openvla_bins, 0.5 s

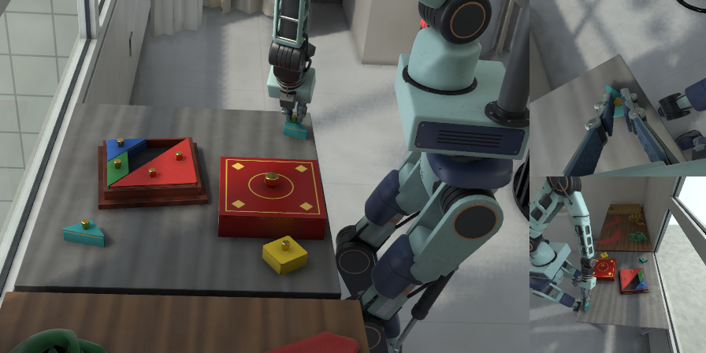R 70 -148 1814, 8 36 93, 97 18 -15, 14. Camera 943, 7 -83 -56

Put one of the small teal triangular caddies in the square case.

128 121 123 128 128 128 1
